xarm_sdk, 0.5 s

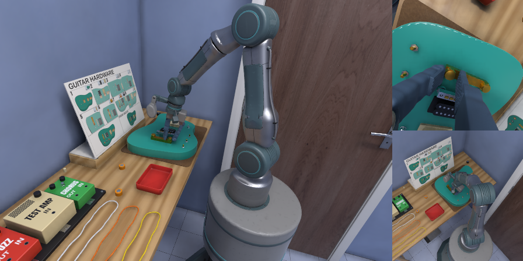R 434 -123 71, 18 5 -98, 95 27 18, 25. Base. Camera 58 655 575, 26 -84 -47, -94 -34 9
arm.set_servo_cartesian([433.8, -122.7, 70.9, 169.5, 0.0, 105.7])
arm.set_gripper_position(235)
base.move(0.0, 0.0, 0.0)

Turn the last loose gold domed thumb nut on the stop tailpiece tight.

arm.set_servo_cartesian([430.2, -120.7, 71.0, 169.2, 0.1, 105.6])
arm.set_gripper_position(221)
base.move(0.1, 0.0, 0.0)
